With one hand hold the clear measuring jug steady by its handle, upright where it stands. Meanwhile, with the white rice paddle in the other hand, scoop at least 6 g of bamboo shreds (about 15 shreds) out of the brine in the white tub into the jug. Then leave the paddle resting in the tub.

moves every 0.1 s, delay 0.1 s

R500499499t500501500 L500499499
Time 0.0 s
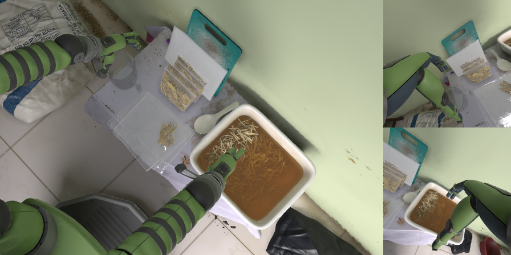C577 R519780287500600500571500571118t515472641i523610644m506610644e449670210 L444778374500600500429500429118t515527641i523390644m506390644e369672297

R500500500500500501500i500499500m500499500 L502500498500499500500i500501500
R502501501501501502500t500502501i500498500m500497500 L504502496500497499500m500501500
R504503503502502505500i500498500 L509506491500494498500t500497501i500502500
R508504505502502508500t500503502m500499500 L515511487500491497500t500489504i500507501m500504500
R510507507503503511500t500504501 L521517482499488497500t500497501i500504500m500504500
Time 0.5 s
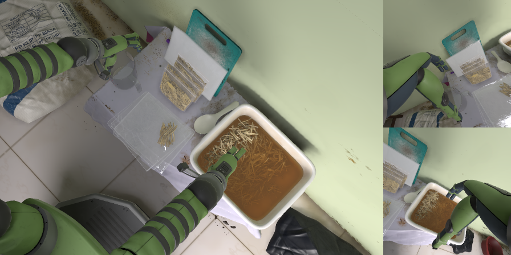C577 R520781288497600501572502570118t515474642i523608644m506608644e451670210 L445779372501600500432501426118t515525642i523392644m506391644e371672296

R512509509503504513500t500509503i500496501m500498500 L526520480499485496500t500490503i500505501
R513510510504504514500t500502501i500497500m500497500 L528522477499483496500t500500499i500500499m500502500
R513510511504504515500t500501500i500496500m500495500 L529521477500483495500t500496501i500503500m500503500
R514510511505504515500t500501499i500497500m500495500 L528522476500483495500t500485503i499511500m500507500
R513510511505505515500i500496500m500495500 L528522477500482495500t500500499i500503500m500505500
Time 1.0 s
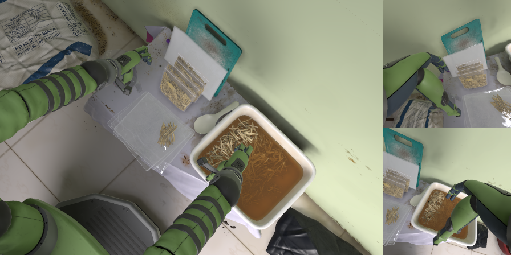C577 R524785293477597506574513566108t515480644i523604644m506604644e467673211 L457788364508600499451503413104t515517644i523399644m506396644e390672287

R513511511504505515500t500503499i500496500m500495500 L528522476499482495500t500502498m500501500
R513511511504505515500t500503500i500496500m500495500 L529522477499482495500t500497500i500505500m500504500
R513511512504504515500t499503502i500496500m500495500 L529522476499483495500t500502499i500502500m500503500
R512511512504504515500t500504500i500496500m500496500 L529523476499483495500t500502501i500502500m500505500
R512511511504505515500t500502500i500496500m500495500 L529523476500483495500t500500498i500502499m500505500
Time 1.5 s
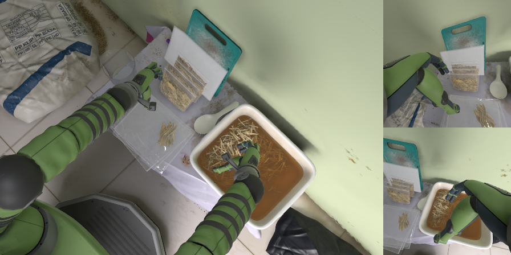C577 R529790299455588515574527562095t515486644i523597644m506595644e485681213 L471799352516599500478504403095t515514644i523405644m506403644e419681267

R512512511504505515500t500503499i500496500m500496500 L528523477500482495500t500489504i500507500m500503500
R513512511505505515500t500503499i500496500m500495500 L528523477499482495500t500476505i500514500m500506500
R513512512505505515500i500496500m500496500 L529523476499482495500t500497498i500502500m500504500
R512512512504505515500t500509499i500496500m500495500 L529523476499482495500i500499500m500504500
R512513512504505515500t500506499i500496500 L529523476499483495500i500498500m500503500
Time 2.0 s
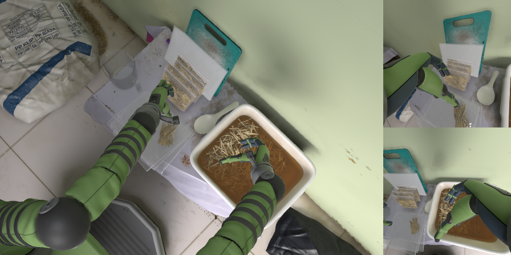C577 R534794304440576523571538559086t515488643i523591644m506589644e495689215 L483808344523597504502503400077t515504647i523414644m506410644e434693251

R512513512504505515500t500503500i500496500m500495500 L528523477499483495500t500501498i500502500m500504500
R512513512504505515500t500504501i500495500 L528524478499483495500t500497500i500503500m500504500
R511513512504504516500t500505501i500495500m500495500 L528525482499485496500i500504500m500504500
R512513512504505516500t500505501i500495500 L526528488500487496500t500495501i500504500m500504500
R512513512504505516500t500504501i500495500m500495500 L524531498500490497500t500495501i500504500m500504500
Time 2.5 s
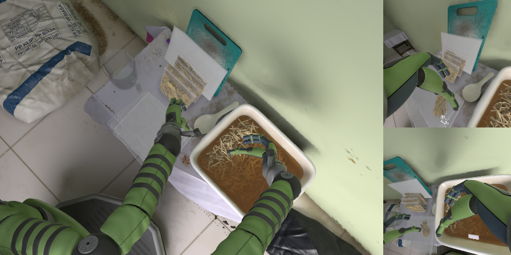C577 R538799310426559532565551557070t515498645i523583644m506581644e506700219 L495819334528596509527501404074t515506644i523416644m506416644e447714233

R511513513504505515500t500505501i500495500 L523535506500494498500t500495501i500503500m500503500
R511513512505505515500i500495500m500495500 L521536514t500495501i500504500m500504500
R511514512505505515500t500504500i500495500 L520538518t500495501
R511514512504505516500t500504500i500495500m500495500 L518537519t500495501i500504500m500504500
R510514513504505516500t499505501i500495500 L516536517t500494501i500504499
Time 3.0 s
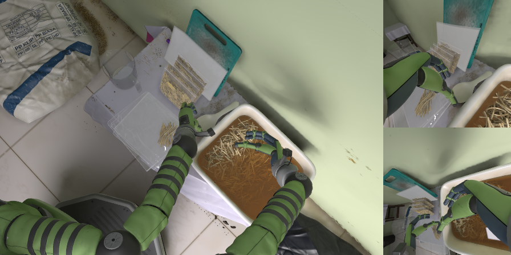C577 R544805316417536542555562556054t516505646i523574644m506574644e518718222 L506836339529595510534500406059t515497646i523423644m506423644e456736236

R509513512504505515500t499505501i500496500m500496500 L512531514t500483503i500512498m500506499
R508511511504504513500t500502501i500499500m500499500e512536507 L509527510t500499500i500501500m500502500
R507508508503503511500t501512502i500492498m500496499 L505520507t500499500i500501501m500502500
R504506506502502508500t500501500i500498500m500499500 L503514504t500506498i500496501m500499500
R503503503t500498499 L501507502
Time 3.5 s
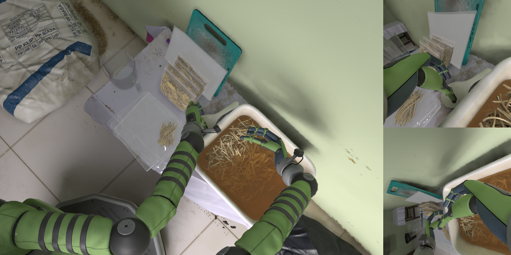C577 R548808321414519547546568557039t515514648i523567643m506569643e522730224 L510847343529595510534500406048t515490647i523428644m506427644e459745241

Rt500510500i499494498m500496499
R499499501500501500500t500501499i500501500m501500500
Rm500501500
hold
hold
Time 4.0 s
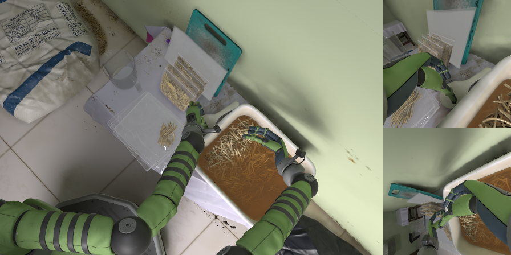C577 R548809321414516549545569557041t515513646i523569644m506569643e523733224 L511848344529595511534500406051t515492646i523426644m506426643e460747242

Rt500498500
hold
R498498500 L498498500
hold
hold
R498499499
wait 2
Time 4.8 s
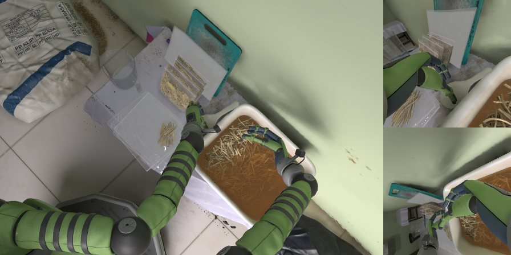C577 R548809321414516549545569557042t515512646i523569644m506569643e523733224 L510848344529595511534500406051t515492646i523426644m506426643e460746242

hold
L499501500
L498503500
L498505500
L498505500
L498505500
